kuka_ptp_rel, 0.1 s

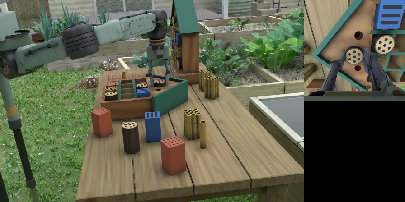R joints 45 105 -88 95 105 -91 -39, 752 38 100, 0 1 -100, -100 0 0, 47. Torso joints 618. Base. Camera 638 -1191 505, 6 93 -37, 99 -9 -7

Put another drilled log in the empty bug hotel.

PTP_REL {A1 0.10, A2 -0.09, A3 0.07, A4 0.17, A5 -0.06, A6 0.17, A7 0.04}
GRIP(59.5)
